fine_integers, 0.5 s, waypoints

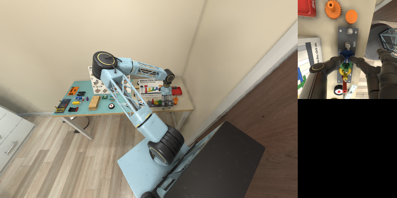R 392 -364 876, -5 2 -100, -82 56 5, 13, tips 0 -20 175, 30 95 176, 0 16 178, -30 104 173. Base. Camera 0 155 1634, 50 -41 -77, -63 -78 0
39204,-36362,87593,14510,-27474,-626,1310,0,-2009,17518,3034,9500,17633,0,1631,17794,-3034,10431,17270,0,0,0

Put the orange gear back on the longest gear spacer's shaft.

39036,-36698,91215,14490,-27467,-730,3168,0,-2856,17528,3034,12165,15995,0,2719,17792,-3034,11954,16159,-8,1,0
